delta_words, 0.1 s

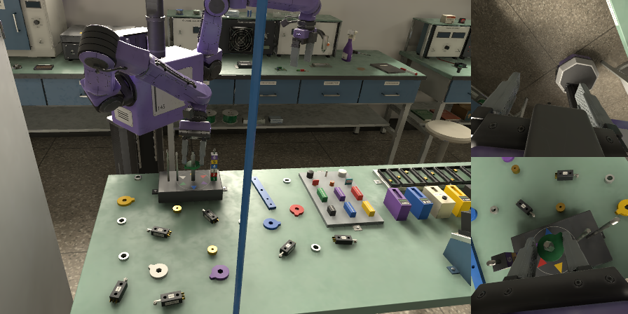R -101 583 959, -1 79 -62, -100 0 2, 43. L 278 374 1410, 0 100 0, -64 0 -77, 94. Base. Camera 698, 3 51 86, 100 -5 0

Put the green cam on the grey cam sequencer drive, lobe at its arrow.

R left 1 down 45 away 1 tipaway 0 close 10 L right 0 B500500500
